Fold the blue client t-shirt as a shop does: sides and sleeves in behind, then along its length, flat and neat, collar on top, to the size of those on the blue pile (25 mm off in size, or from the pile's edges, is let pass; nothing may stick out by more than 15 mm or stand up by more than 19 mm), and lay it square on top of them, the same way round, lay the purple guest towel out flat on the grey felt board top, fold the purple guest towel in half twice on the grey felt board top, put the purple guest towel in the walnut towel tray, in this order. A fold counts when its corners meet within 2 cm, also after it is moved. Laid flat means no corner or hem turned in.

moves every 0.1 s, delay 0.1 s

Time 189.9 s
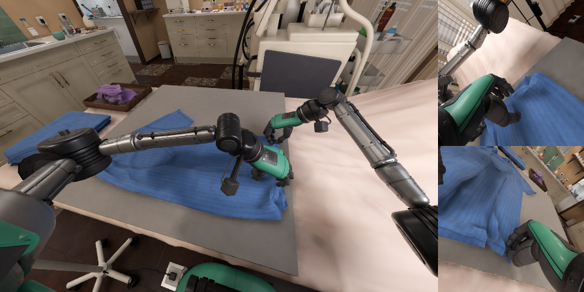C547 R548603352495600502408495539004t516540622i521557624m504559624r487556622l472558609e586572264 L532597307509598519403504524045t514483625i521423625m504423626r487423621l472421609e421558303 E515535

Rt499495502 L503506507
L502504505
Rt500495502 L501502503
Rm500500501r500499500l501499500
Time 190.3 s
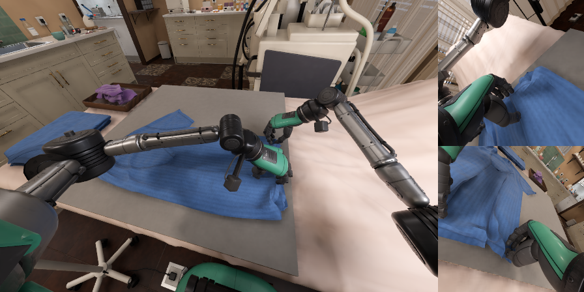C547 R548603352495600502408495539006t515538623i521558624m504559625r487555622l472557609e586572264 L533600310509598519403504524045t514483625i521423625m504423626r487423621l472421609e422559303 E515535

hold
hold
R501503499l500499500 L501504500
L501508500
L500508499
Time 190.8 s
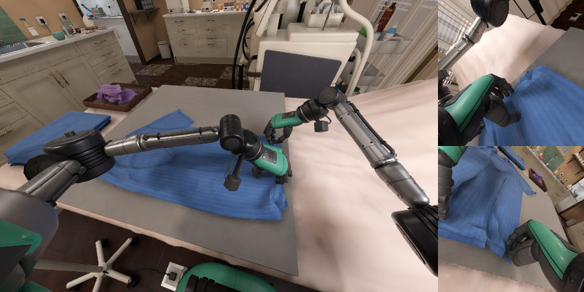C547 R548603352495600502408495539006t515538623i521558625m504559625r487554622l473556609e586572264 L533601310509598520403504524045t514483625i521423625m504423626r487423621l472421609e422559303 E515535

hold
L500501500t501500500
hold
hold
L500501500
